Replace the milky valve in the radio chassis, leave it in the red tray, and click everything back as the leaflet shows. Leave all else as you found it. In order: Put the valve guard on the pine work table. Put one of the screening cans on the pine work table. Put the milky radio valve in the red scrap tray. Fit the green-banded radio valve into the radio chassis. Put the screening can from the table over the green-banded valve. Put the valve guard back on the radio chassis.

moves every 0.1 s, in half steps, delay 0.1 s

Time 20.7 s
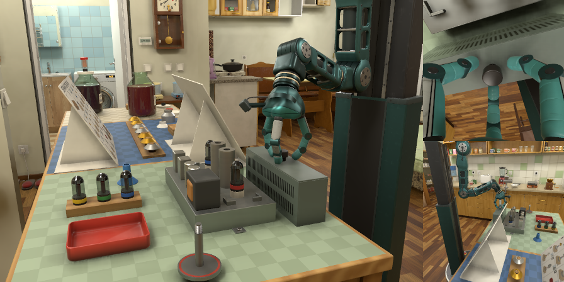C515 R542565462500600500546500589051t500466653i529517653m471517653e600525517

Ri501501500
R500496500i499499500
R500476500
R498458501
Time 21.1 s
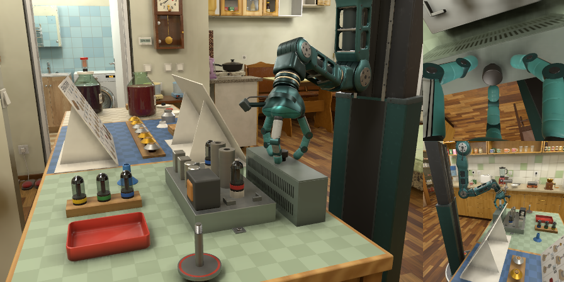C515 R542563462500600500546500589052t500466653i530517652m470517653e600525517

R494452502
R485454504500498500500
R459462512500492500500m501500500
R431472522500486500500
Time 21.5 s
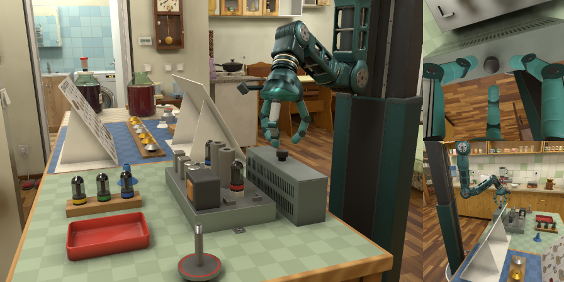C515 R538554463499600500543501590052t500466653i530517652m470517653e595525513

R411484528502482499500
R400494531502478499500
R396502532500478500500
R402508533500480500500
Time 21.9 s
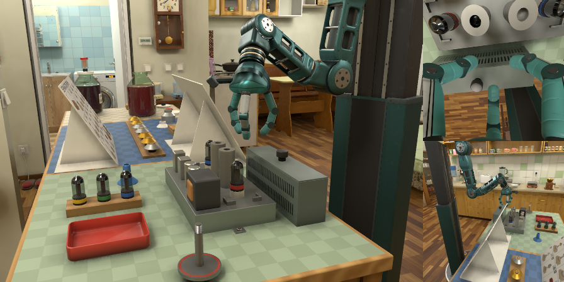C515 R517552470500600500529500596051t500466653i530517652m471517653e578524507

R419514526500484500500
R442518519501490502500
R470532510
R490546503
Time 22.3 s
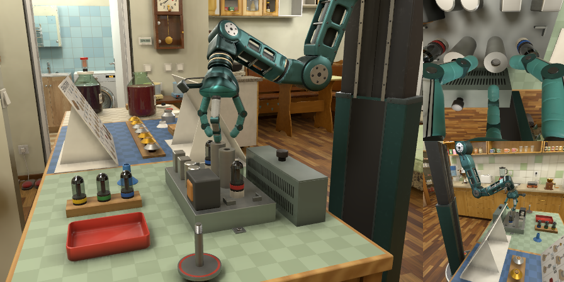C515 R504556474500600500521500598051t500466653i530517652m471517653e568521506

R500550500
R502542499498500501500
R502526499
hold
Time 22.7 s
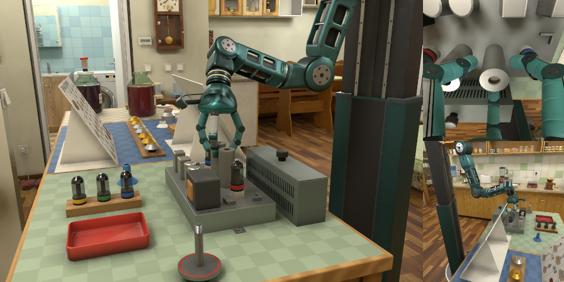C515 R504565474500600500521500598051t500466653i530517652m471517653e570522506

hold
hold
Rt500505500i496498500m504497500
hold
Rt500505500i496497500m505497500
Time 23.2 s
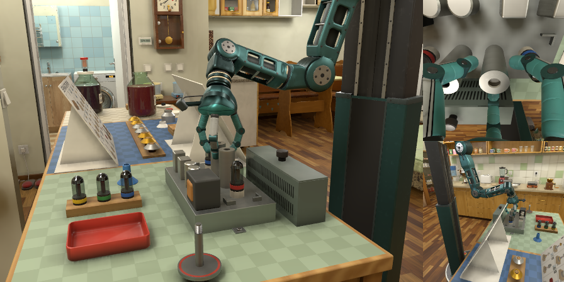C515 R504565474500600499521501598045t500470653i527516652m473515653e571522506

Rt500505500i496497500m505497500
Rt500505500i496498500m505497500
Rt500505500i496497500m505497500
Rt500505500i498499500m501500500
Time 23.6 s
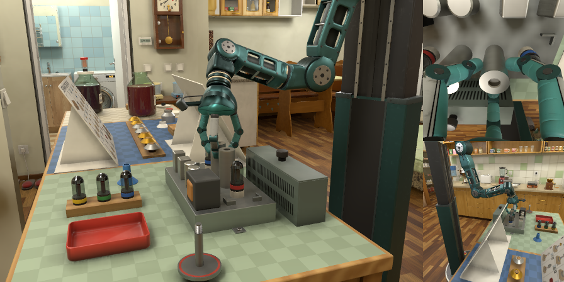C515 R504565474500600499521501598035t500476653i524514653m478513653e571522506

Rt500511496i487492494m514492494
Rt500521489i473485484m527485483
Rt500529482i464479474m536479473
R500492503t500528483i465480475m535480474
R500478503t500526485i465480476m534480475
R500460500
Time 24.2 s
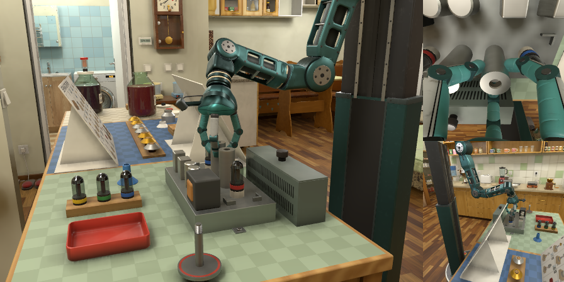C515 R504564474500600499521501598031t500478651i522513652m480512652e570522506

R500442500
R499426498
R500418500
R502420496
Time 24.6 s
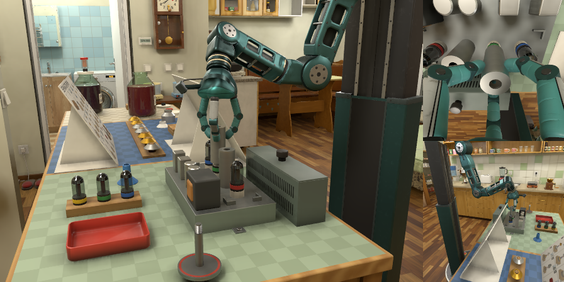C515 R504551474499600499521501598031t500478651i522513652m480512652e565520505

R506430488
R514444469
R525458443
R534476423
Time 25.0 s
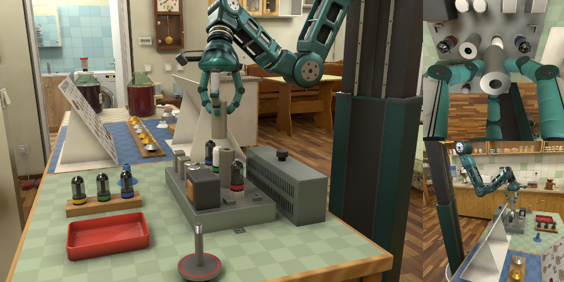C515 R506537470500600499521501598031t500478651i522513652m480512652e561518501

R539492412
R542508407
R542520407
R540530411
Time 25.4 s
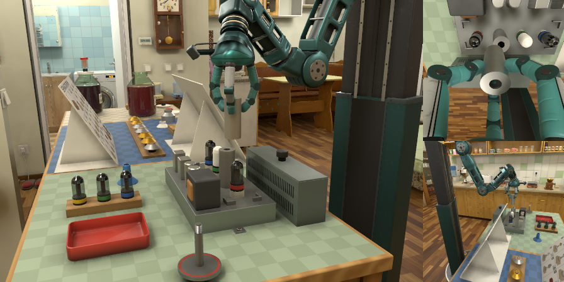C515 R515536451500600500521500598031t500478651i522513652m480512652e564518494

R540536414i465481476m535481475
R540544417i465481476m535481475
R535552420i465481476m535481475
R533562424i465481476m535482475
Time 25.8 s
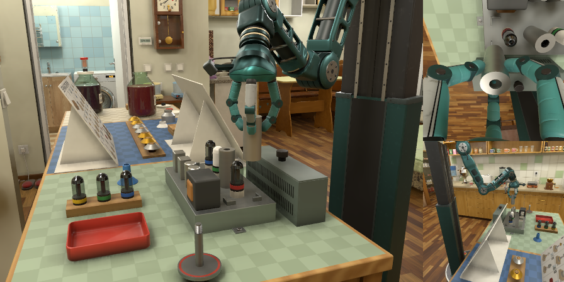C515 R523545432500600500521500598031t500478651i522513652m480512652e569518489

R531570431i465481476m535482475
R525580443i465481476m535482475
R520588457i464481476m535482475
R514586472i464481476m535482475
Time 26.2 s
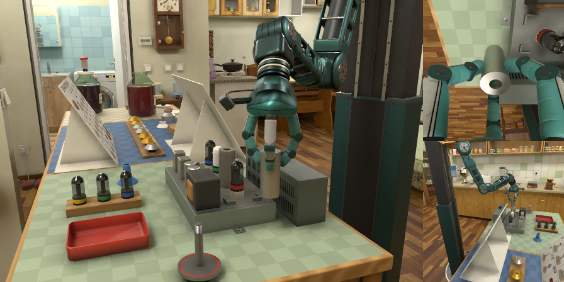C515 R529560418500600500521500598031t500478651i522513652m480512652e573518486

R505576486i464481476m535482475
R500558497i464481476m535482475
R498538501i464481476m535482475
R500522503500500500500i464481476m535482475
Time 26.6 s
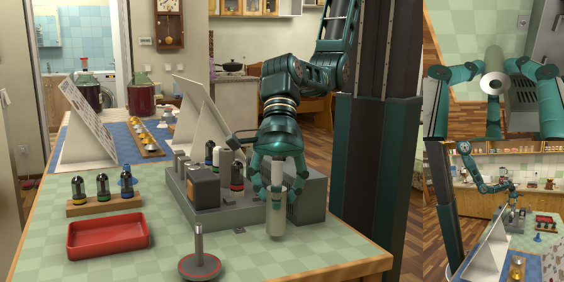C515 R531575415500600500521500598031t500478651i522513652m480512652e574519486

Ri464481476m536482475
Ri464482476m536482475
Ri464482476m536482475
Ri464482476m536482475
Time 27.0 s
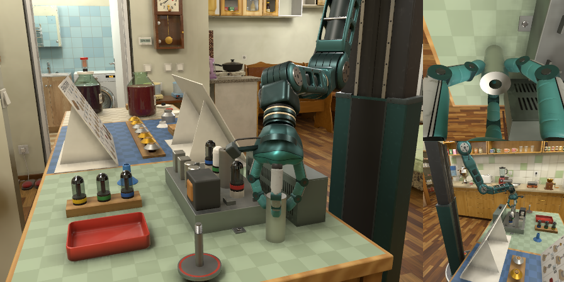C515 R531577415500600500521500598034t500476652i523513652m478512652e574519486

Rt500514494i480490490m520490490
Rt500500499i499500500m501500500
Rt500499500i501500500m499500500
Rt500499500i501501500m499501500
Rt500499500i501501500m499501500
Rt500498500i502501500m498501500
Rt500492500i506504500m493504500
Rt500491500
Rt500494500i503502500m495503500
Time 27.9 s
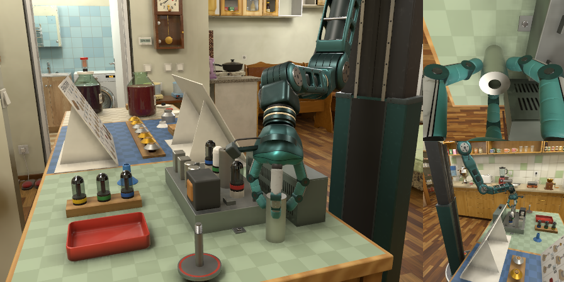C515 R531577416500600500521500598044t500471652i528516652m474515652e574519486

Rt500498501m498501500
R499488498
R499468498
R500450500
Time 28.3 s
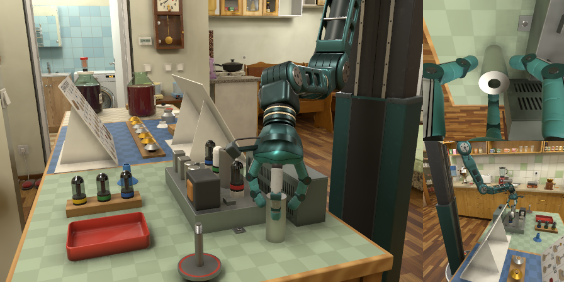C515 R531575415500600500521500598051t500467653i530517652m471517652e574519486

R500440503
R494440515
R482444536
R472452559
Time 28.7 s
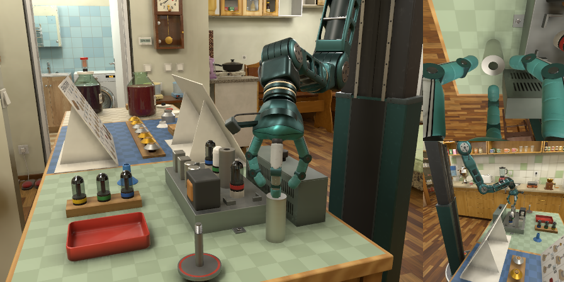C515 R530563418500600500521500598051t500467653i529517652m471517652e573519487

R464460578
R460468589
R458474593
R456480594
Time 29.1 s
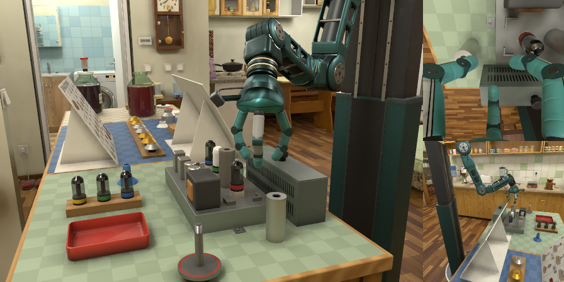C515 R522554435500600499521501598051t500467653i529517652m471517652e572520494

R458484593
R458490593
R456494594
R458502593
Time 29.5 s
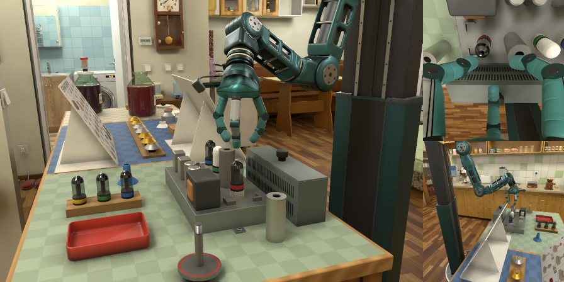C515 R513551455500600499521501598051t500467653i529517652m471517652e569521501

R458512590
R466522574
R478532547
R488546524
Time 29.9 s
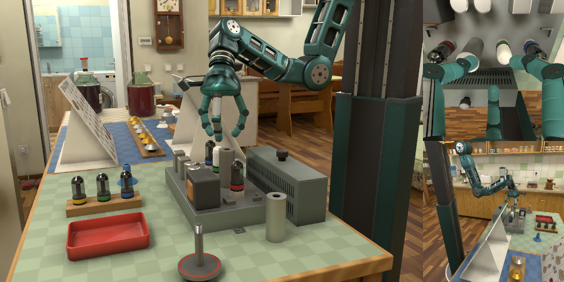C515 R504554472500600499521501598051t500467653i529517652m471517652e568521506

R496558508
R500560500
R502550499
R500534500
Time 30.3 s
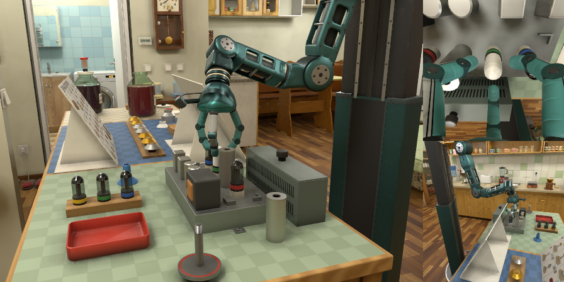C515 R504566474501600500521500598051t500467653i529517652m471517652e570522506

hold
R500502500
hold
hold
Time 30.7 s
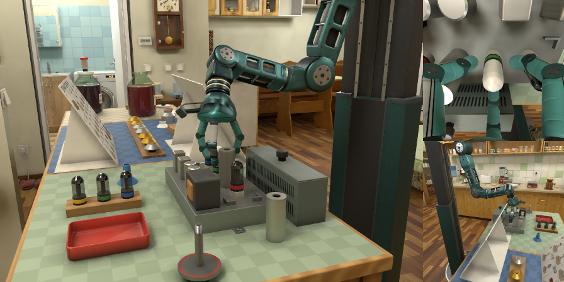C515 R504569474500600500521500598051t500467653i529517652m471517652e571522507

Rt500506500i496498500m504498500
hold
Rt500506500i496498500m504498500
Rt500506500i496498500m504498500
Rt500506500i496498500m504498500
